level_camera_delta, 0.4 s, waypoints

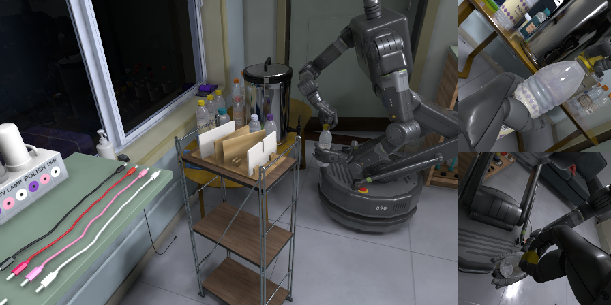R 438 728 1444, 0 100 -1, 89 0 -45, 18, tips 30 30 123, 24 65 125, 4 60 124, -10 43 56, -22 41 51. L 432 856 1481, -15 0 99, 99 0 15, 27, tips 16 -19 125, 23 -73 127, 4 -49 117, -13 -56 119, -28 -91 108. Base. Camera 1278, -3 51 86, 100 6 0

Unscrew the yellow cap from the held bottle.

R500499500500460500487t483529489i498483495m502488494r500499500l500500500 L511500498501538499485t500493499i500502500m501505497r500503499l500502501
